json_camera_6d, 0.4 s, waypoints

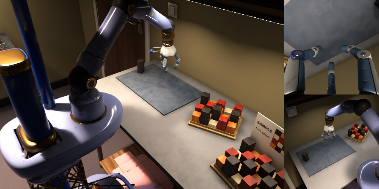R 153 -160 1403, 8 76 65, 42 -62 66, 56, tips 0 -36 146, 31 18 146, -32 18 146. Base. Camera 817, -2 -82 -57
{"arm": {"position": [0.153, -0.160, 1.403], "rotation": [-0.902, -0.222, 0.371, 0.425, -0.616, 0.664], "gripper": 0.056, "thumb": [0.000, -0.036, 0.146], "index": [0.031, 0.018, 0.146], "middle": [-0.032, 0.018, 0.146]}, "base": [0.000, 0.000, 0.000]}

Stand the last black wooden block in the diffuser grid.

{"arm": {"position": [0.062, -0.223, 1.498], "rotation": [-0.913, -0.216, 0.346, 0.394, -0.683, 0.615], "gripper": 0.057, "thumb": [0.000, -0.036, 0.146], "index": [0.032, 0.018, 0.146], "middle": [-0.032, 0.018, 0.146]}, "base": [0.000, 0.000, 0.000]}
